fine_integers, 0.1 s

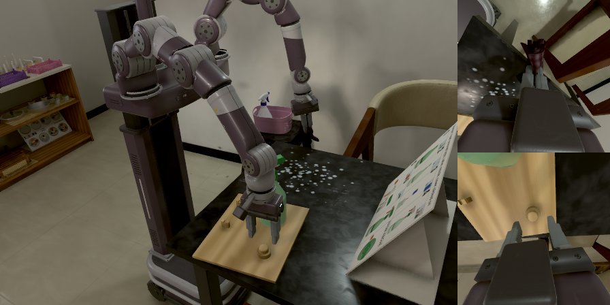R 543 -304 828, -1 0 -100, 99 14 -1, 53. L 397 300 823, 13 2 -99, 78 61 12, 8. Base. Camera 926 -914 1488, -53 69 -49, 82 56 -10
54312,-30377,82846,-20619,-23621,27,5345,39749,29998,82345,13366,27212,1222,799,0,0,0

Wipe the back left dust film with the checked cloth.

54367,-30374,82783,-20643,-23631,14,5344,34635,34870,81975,10692,28723,1154,575,13,-21,0
